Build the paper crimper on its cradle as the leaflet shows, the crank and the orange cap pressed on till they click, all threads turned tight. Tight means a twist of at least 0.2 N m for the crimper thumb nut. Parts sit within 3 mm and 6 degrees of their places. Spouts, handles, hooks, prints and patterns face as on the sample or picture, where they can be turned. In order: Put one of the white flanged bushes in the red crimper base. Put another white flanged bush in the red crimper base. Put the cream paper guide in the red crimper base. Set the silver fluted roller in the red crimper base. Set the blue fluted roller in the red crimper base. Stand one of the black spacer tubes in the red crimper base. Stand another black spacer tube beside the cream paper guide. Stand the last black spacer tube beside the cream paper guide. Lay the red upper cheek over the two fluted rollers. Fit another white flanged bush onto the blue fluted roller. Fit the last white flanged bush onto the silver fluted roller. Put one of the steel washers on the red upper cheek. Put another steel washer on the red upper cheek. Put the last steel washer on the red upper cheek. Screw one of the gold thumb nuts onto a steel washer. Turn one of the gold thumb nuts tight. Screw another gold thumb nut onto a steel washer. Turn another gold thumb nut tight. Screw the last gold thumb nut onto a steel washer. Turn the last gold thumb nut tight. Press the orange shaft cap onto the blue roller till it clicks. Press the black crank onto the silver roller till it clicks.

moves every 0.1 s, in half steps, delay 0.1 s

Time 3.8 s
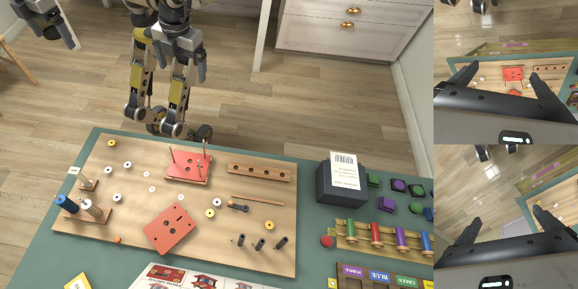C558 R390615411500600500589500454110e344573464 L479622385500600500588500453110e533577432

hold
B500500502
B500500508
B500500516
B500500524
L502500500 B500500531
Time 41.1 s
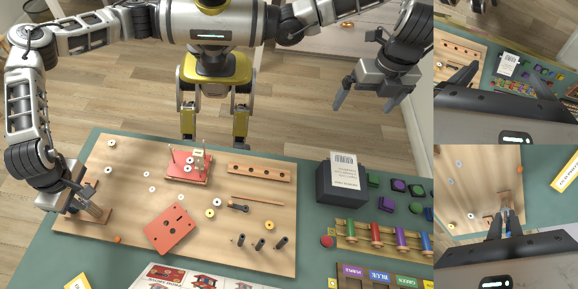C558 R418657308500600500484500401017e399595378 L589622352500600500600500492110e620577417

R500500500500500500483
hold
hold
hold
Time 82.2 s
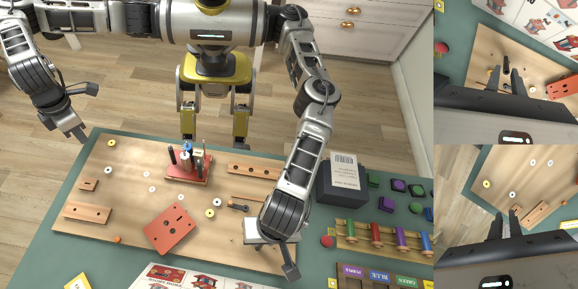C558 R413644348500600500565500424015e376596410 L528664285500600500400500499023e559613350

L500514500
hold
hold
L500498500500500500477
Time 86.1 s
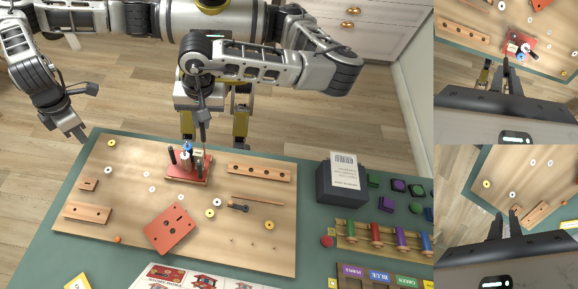C558 R413644348500600500565500424015e376595410 L493635351501600500400501507013e563594353

L500514500e504498501
Le504498501
L500502500
hold
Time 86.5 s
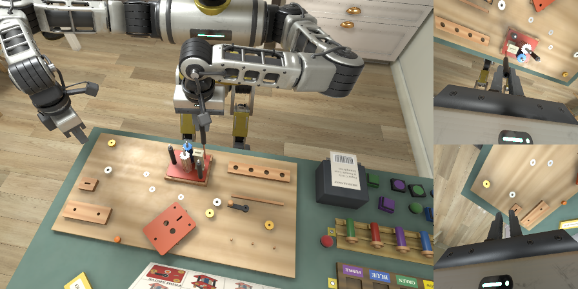C558 R413644348500600500565500424015e376595410 L493638351501600500400501507013e564594353

hold
L500520500
L500542500
L500554500
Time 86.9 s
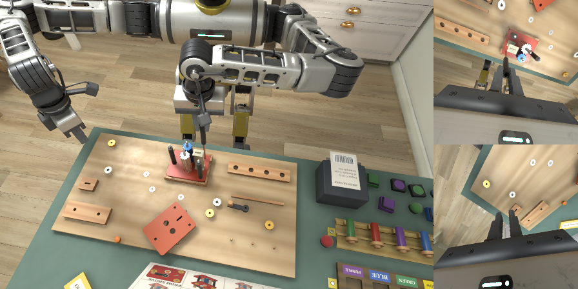C558 R413644348500600500565500424015e376595410 L493639351501600500400501508013e564595353

L500554500
L500556500
L500556500
L500548500e501518498
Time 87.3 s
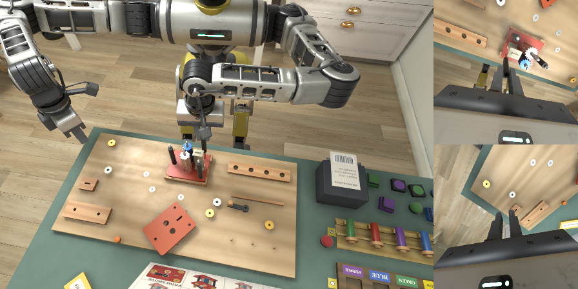C558 R413644348500600500565500424015e376595410 L493651351501600500400501507013e564602352

L500540500
L500528500
L500518500
L500508500
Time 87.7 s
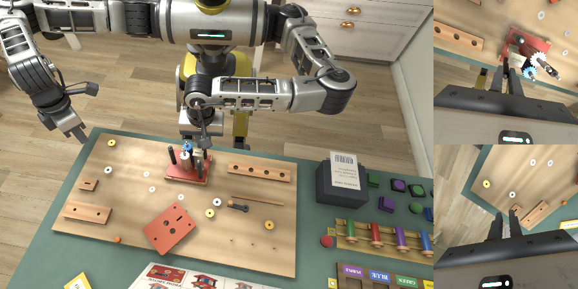C558 R413644348500600500565500424015e376595410 L493660351501600500400501508013e564605351

L500504500
hold
hold
R517490485 L500502500500500500510
R535484470 L500498500500500500508
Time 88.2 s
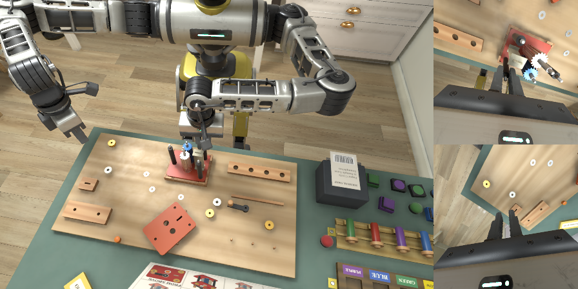C558 R413644348500600500565500424015e376595410 L493661351501600500400501507013e564606351

R555502452500498500500 L502480499
R568526440 L502456499
R577538433 L505434496
R578542431 L515422496
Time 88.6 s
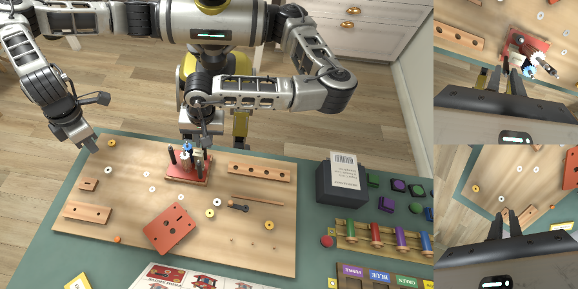C558 R426646337500600500566500425015e386591393 L493655351501600500400501508021e565602352

R577542431498498501500 L539420491
R577542431e569502427 L562430485e557466518
R578540431 L583452479
R577540433498498501540 L597476477500500500500
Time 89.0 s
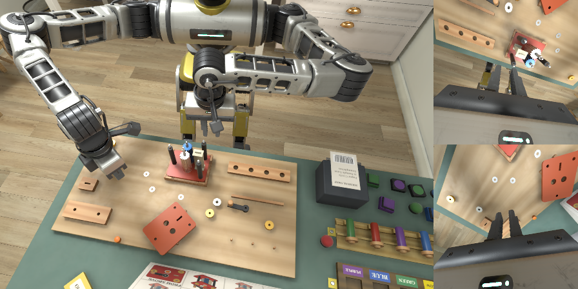C558 R440654324500600500566500425015e396592381 L501640349500600500400500507021e571597354

R577542433500498500540 L601492476
R577542431499498498540 L601498474
R577540431498500499540 L601502474500500500500e583510544
R573540434498500501540 L603502476e577512547
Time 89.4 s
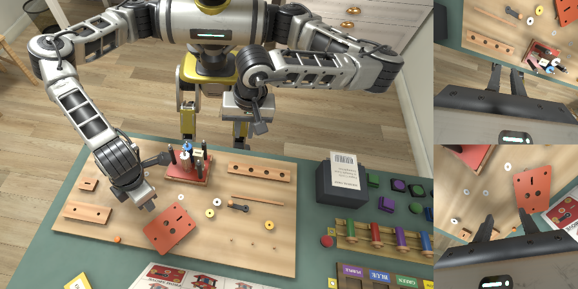C558 R457662310500600501567500426057e415597367 L522637344500600500400500507021e590598361

R557544451498498501524 L601504476e569516547
R535544470 L593512477
R512528484 L564530484
L535542490
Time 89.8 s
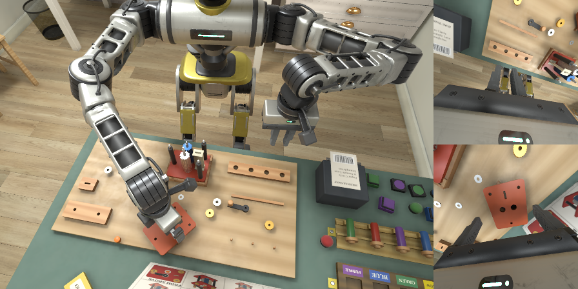C558 R469672299500600500568500426110e433607360 L545639338500600500400500507021e607603372

L512532497
R498500501 L502510499
hold
hold
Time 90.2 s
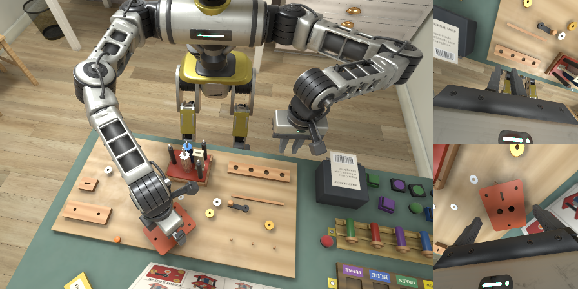C558 R469673299500600500568500426110e433606360 L547644337500600500400500508021e608605373

R499516498500500500491
R500532500
R500538500
R500530500
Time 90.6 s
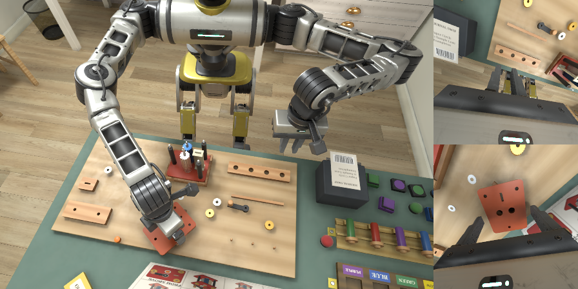C558 R469677299500600500567500426101e434609360 L548644337500600500400500508021e608605373

R500518500
hold
hold
R500498500500500500477
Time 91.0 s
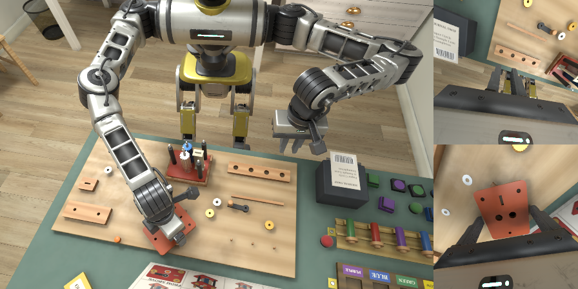C558 R469680298500600500568500426101e434611360 L547644337500600500400500507021e608605373

hold
hold
hold
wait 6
R502470499500506500500
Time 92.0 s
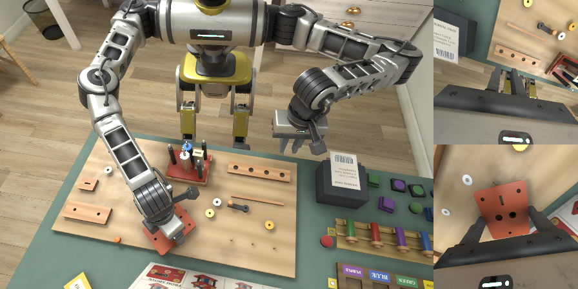C558 R469680298500600500568500426092e434611360 L547644337500600500400500507021e608605373

R502440501500514500500
R501412504500524500500
R501398510500532500500
R504396522500536500500e485434514
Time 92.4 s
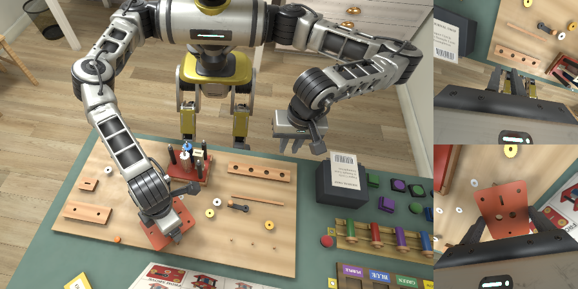C558 R469664299500600499555500416092e432602361 L547644337500600500400500507021e608605373

R508406537500536500500e478434518
R513422555502538499500e471440523
R517434568502538499500
R518448582500536500500
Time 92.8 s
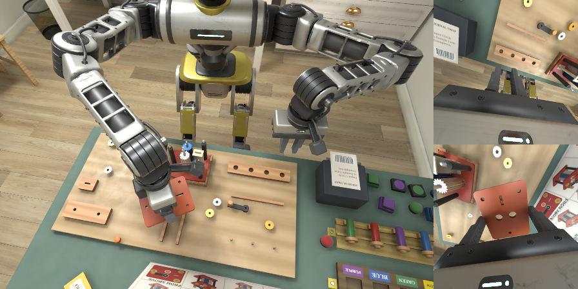C558 R472648308500600500533500406092e428591364 L547644337500600500400500507021e608605373

R522460594500536500500
R524470601502536499500
R526476603502534499500
R526484601500534500500e481460530
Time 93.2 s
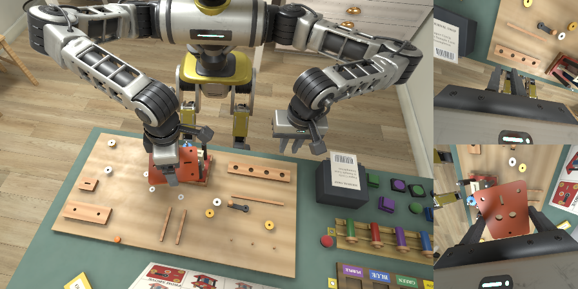C558 R476640328500600500507500400092e420581371 L547644337500600500400500507021e608605373

R522496594500534500500e488464526
R515520562502528499500
R508536531502522499500
R503530510502512499500
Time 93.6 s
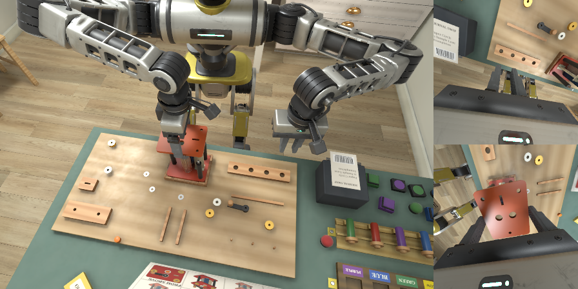C558 R480641345499600500485500401092e416575376 L547644337500600500400500508021e608605373

hold
hold
hold
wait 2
R502512499
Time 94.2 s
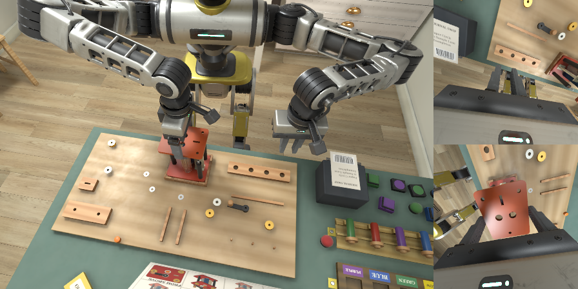C558 R480644345500600500481500402092e416576375 L547644337500600500400500507021e608605373

R502526499500502500500
R500530500
R500526500
R500520500
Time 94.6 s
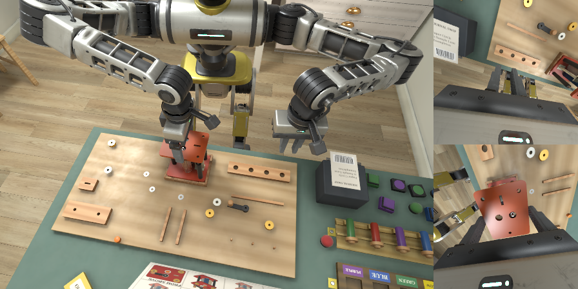C558 R480649345500600500480500402092e417578374 L547644337500600500400500507021e608605373

R500514500
R500512500
R501514502
R500516500
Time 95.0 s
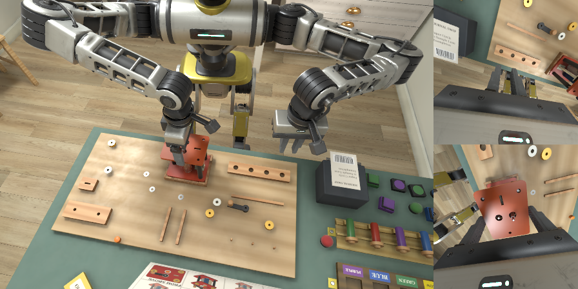C558 R480653345500600500480500402092e417580373 L547644337500600500400500507021e608605373

R500516500
R500510500
hold
hold
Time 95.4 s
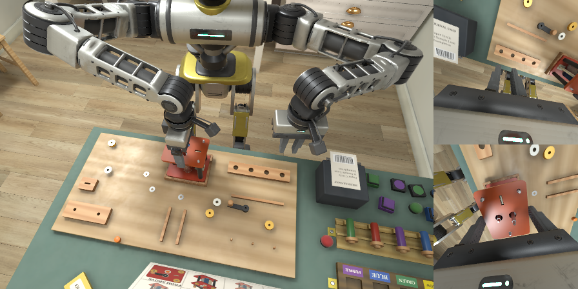C558 R480655345499600500481500402092e417581372 L547644337500600500400500507021e608605373

R500500500500500500510
R500500500500500500507
R500496500
R496472499500502500500
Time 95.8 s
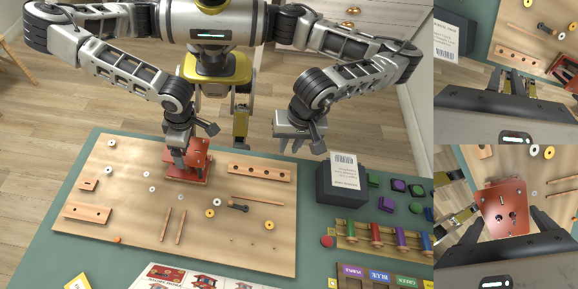C558 R480655345499600500481500402099e417581372 L547644337500600500400500507021e608605373

R485450500e487476520
R450456499e459482532
R415476499500502500500e433498541
R393498496e419514545
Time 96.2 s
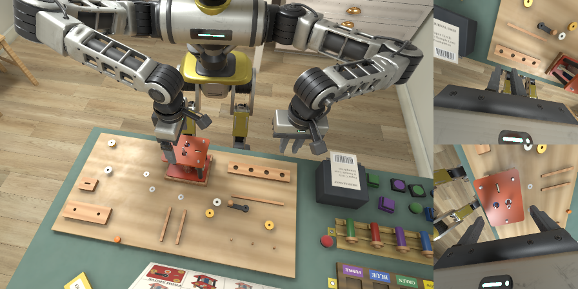C558 R473647345499600500480500402099e413577376 L548644337500600500400500507021e608605373

R389512497500502500500e422522548
R389518497e425526552
R389518497501502502460
R391518497501502502460
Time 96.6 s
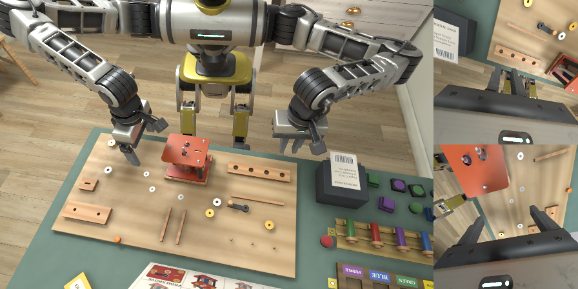C558 R447650344500600500478500402084e392583390 L547644337500600500400500507021e608605373

R391522497500502500460
R397534495500502500482
R406548497e463536539
R429564497501502502500e472540526
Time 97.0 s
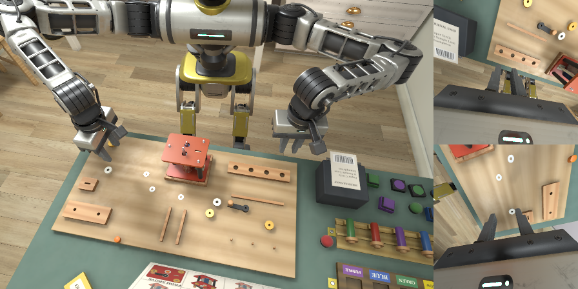C558 R427656343500600500477500403041e383590398 L547644337500600500400500507021e608605373

R450572499e479548514
R473572499500502500500e488538503
R487562499e498520494
R498536499e500512494
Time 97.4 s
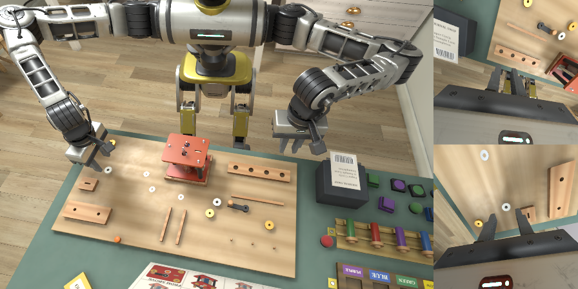C558 R418671343500600500475500403041e379598402 L547644337500600500400500507021e608605373

R500512500e499506498
hold
hold
R500516500500500500491
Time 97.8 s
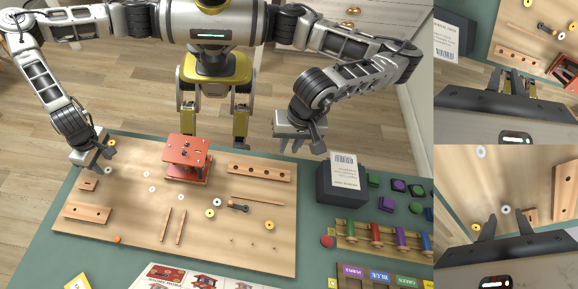C558 R418674343500600500475500403041e379600401 L547644337500600500400500508021e608605373

R500532500
R500538500
R500530500e500522494
R500518500e498518499
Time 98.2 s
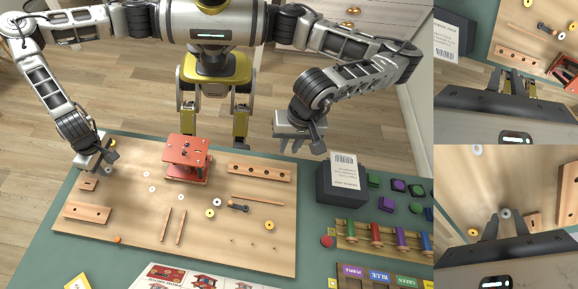C558 R418680343500600500476500403032e379602400 L547644337500600500400500508021e608605373

hold
hold
R500500500500500500478
hold
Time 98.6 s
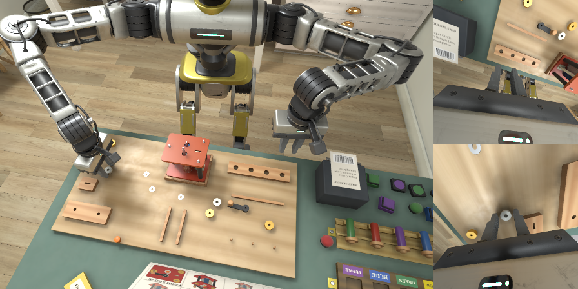C558 R418681343500600500475500403032e379604399 L547644337500600500400500508021e608605373

hold
hold
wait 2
R502470501500508500500
R511440501500516500500
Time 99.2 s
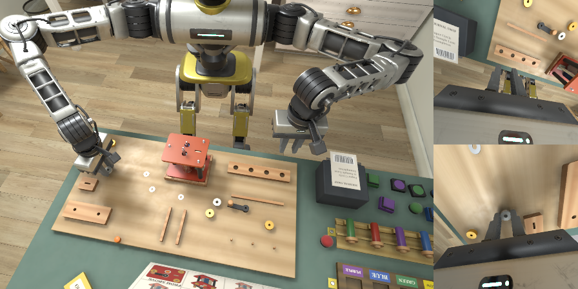C558 R417681343500600500475500403022e379604400 L547644337500600500400500507021e608605373

R532420502500524500500
R555418504500530500500
R578428505501534502500
R593442508501534502500e538458456
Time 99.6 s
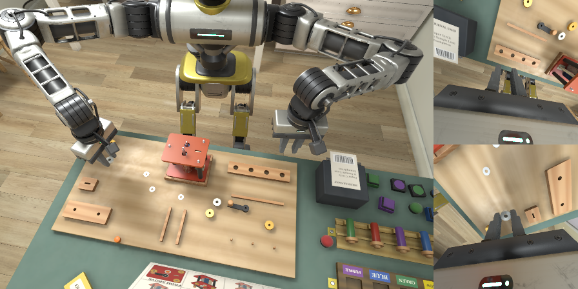C558 R426664344500600500457500410022e380599399 L547644337500600500400500507021e608605373

R600452510502532499500e545456452
R602454509499532498500e548456456
R602452507499532498500
R602452507500532500500
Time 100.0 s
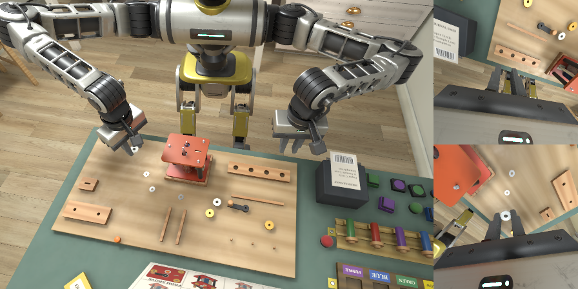C558 R450652346499600500434500425022e392588387 L547644337500600500400500508021e608605373

R602452507502532499500
R600454510500532500500
R600458508500534500500e576456469
R593468508499534498500e576462475
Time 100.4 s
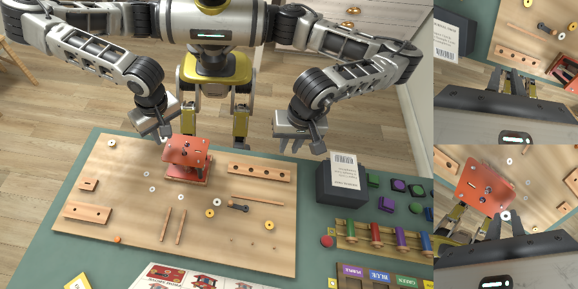C558 R469643348499600500420499440022e403581380 L547644337500600500400500507021e608605373

R566498505499528498500
R534528503499522498500
R513528501
R504512501500504500500
